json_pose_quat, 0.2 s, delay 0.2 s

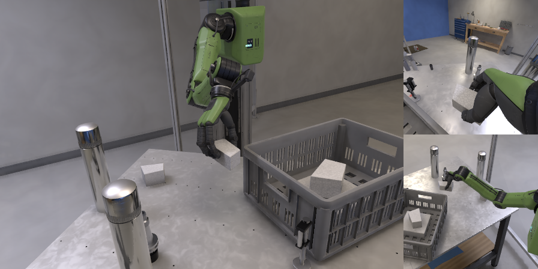R 635 -442 192, 39 12 -91, 22 -98 -3, 48, tips 14 16 124, 21 79 125, 4 79 125, -13 76 121. Camera 1217 -765 529, -84 37 -40, 43 90 -7
{"arm": {"position": [0.635, -0.442, 0.192], "rotation": [0.037, -0.973, -0.105, -0.204], "gripper": 0.048, "thumb": [0.014, 0.016, 0.124], "index": [0.021, 0.079, 0.125], "middle": [0.004, 0.079, 0.125], "ring": [-0.013, 0.076, 0.121]}}

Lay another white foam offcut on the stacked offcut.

{"arm": {"position": [0.690, -0.383, 0.239], "rotation": [0.063, -0.954, -0.212, -0.201], "gripper": 0.032, "thumb": [0.016, 0.022, 0.124], "index": [0.021, 0.075, 0.125], "middle": [0.004, 0.077, 0.125]}}
